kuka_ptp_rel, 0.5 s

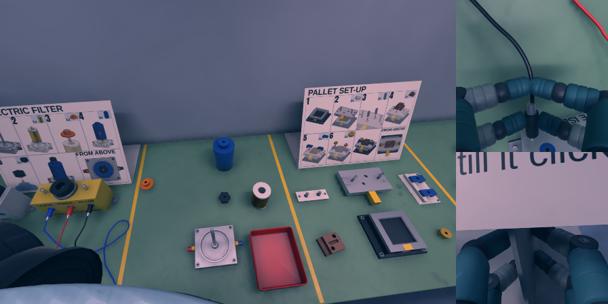R joints -51 11 65 123 150 46 18, 103 -746 309, 7 -100 -2, -85 -5 -52, 0, tips 19 -9 130, 19 4 131, -19 7 131, -19 -5 131. L joints -42 36 59 82 37 -84 -118, 82 713 50, -18 22 -96, -33 90 27, 0, tips 19 4 110, 19 -7 110, -19 -12 107, -19 12 107. Torso joints 851. Base. Camera 122 21 664, 60 17 -79, 28 -96 0

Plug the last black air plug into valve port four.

R: PTP_REL {A1 -0.02, A2 -0.03, A3 0.00, A4 0.05, A5 0.00, A6 0.02, A7 -0.01}
L: PTP_REL {A1 3.17, A2 3.45, A3 -2.42, A4 -7.04, A5 0.10, A6 2.58, A7 -1.30}
